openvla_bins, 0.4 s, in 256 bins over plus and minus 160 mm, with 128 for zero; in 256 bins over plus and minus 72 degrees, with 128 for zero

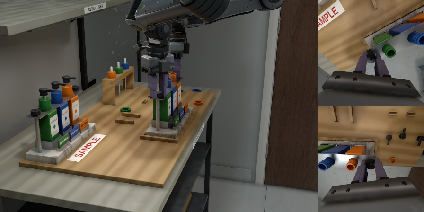R 64 -119 1533, 0 94 34, 7 -34 94, 25. L -3 -42 1320, 0 94 34, 82 -20 54, 26. Base. Camera 580, 0 -94 -34

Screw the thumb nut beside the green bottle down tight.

128 128 128 128 128 128 108 129 128 128 128 128 128 108 128 128 128
